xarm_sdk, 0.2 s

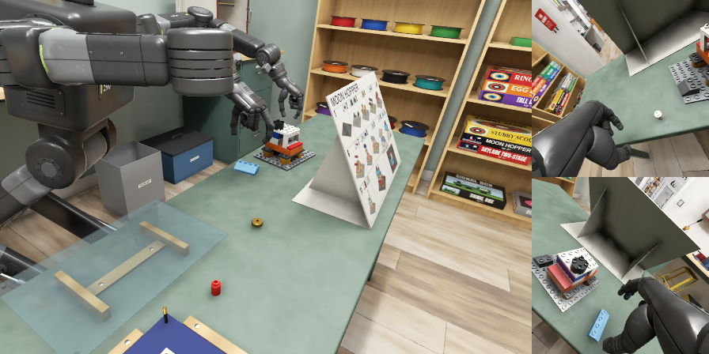R 451 14 870, 0 1 -100, 94 -33 0, 78, tips 15 0 124, 24 93 125, 6 93 125, -10 40 65, -22 40 58. L 577 369 822, 0 0 -100, -98 21 0, 17, tips 15 -25 124, 15 -69 125, 6 -44 74, -10 -40 66, -21 -39 60. Base. Camera 492 -760 1173, 1 87 -49, 100 3 8
right.set_servo_cartesian([451.4, 14.1, 869.8, 179.9, -0.7, 70.5])
right.set_gripper_position(693)
right.move_thumb(14.7, -0.1, 124.2)
right.move_index(23.8, 93.4, 125.5)
right.move_middle(5.8, 93.0, 125.0)
right.move_ring(-9.8, 39.7, 65.1)
right.move_little(-21.6, 39.7, 58.4)
left.set_servo_cartesian([576.8, 368.8, 821.6, 180.0, -0.2, -102.0])
left.set_gripper_position(148)
left.move_thumb(15.2, -24.8, 123.9)
left.move_index(15.3, -69.1, 125.4)
left.move_middle(6.3, -43.9, 74.2)
left.move_ring(-9.9, -40.3, 65.8)
left.move_little(-21.3, -39.3, 59.5)
base.move(0.0, 0.0, 0.0)

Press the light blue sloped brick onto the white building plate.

right.set_servo_cartesian([446.1, 7.5, 828.4, 179.8, -0.2, 69.7])
right.set_gripper_position(691)
right.move_thumb(14.8, 0.0, 124.3)
right.move_index(23.8, 92.7, 125.3)
right.move_middle(5.8, 93.3, 125.0)
right.move_ring(-9.8, 40.6, 65.7)
right.move_little(-21.5, 39.7, 58.3)
left.set_servo_cartesian([577.0, 368.9, 821.2, 179.9, -0.2, -102.0])
left.set_gripper_position(150)
left.move_thumb(15.4, -24.6, 123.9)
left.move_index(15.1, -69.4, 125.4)
left.move_middle(6.4, -43.9, 74.5)
left.move_ring(-9.9, -40.4, 65.8)
left.move_little(-21.0, -39.5, 58.7)
